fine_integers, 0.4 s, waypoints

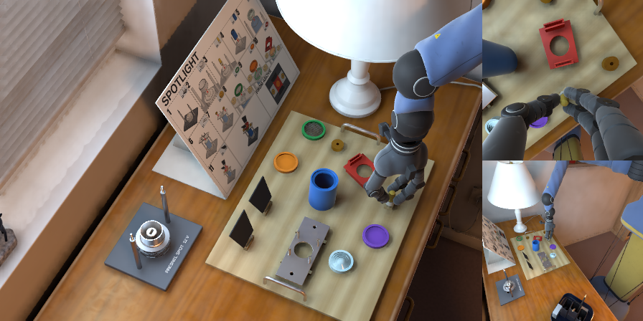R 483 -557 817, 1 0 -100, -74 -67 -1, 4, tips 0 -15 176, 15 11 178, -15 11 178. Base. Camera 406 408 2222, 24 -53 -81, -92 -39 -1
48254,-55696,81719,-28614,12761,-138,363,0,-1490,17628,1517,1109,17811,-1517,1137,17816,0,0,0

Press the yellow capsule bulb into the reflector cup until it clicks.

48323,-55657,82535,-28706,12821,-192,62,0,-719,17385,1517,636,17542,-1517,591,17555,21,57,-3
